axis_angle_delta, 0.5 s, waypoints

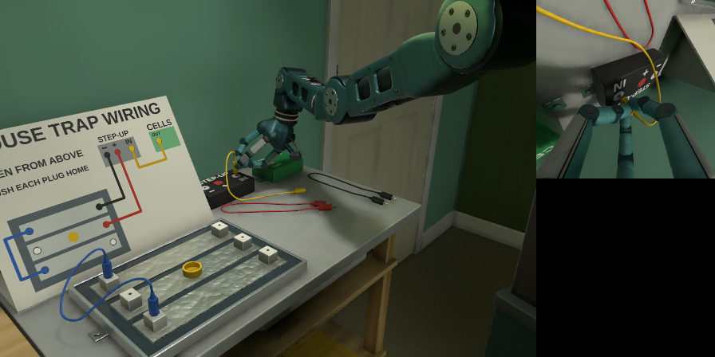R 686 48 70, 24 72 -65, 17 63 76, 0, tips 0 1 145, 10 6 151, -10 6 151. Camera -305 535 510, 80 -46 -40, -50 -87 0

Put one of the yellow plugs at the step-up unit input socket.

position: 0.0 0.0 -0.8; rotation: -0.30 -0.95 -0.10 0.1; gripper: 1.7; thumb: 0.0 0.9 -0.7; index: -2.8 -1.6 -2.2; middle: 2.8 -1.6 -2.2
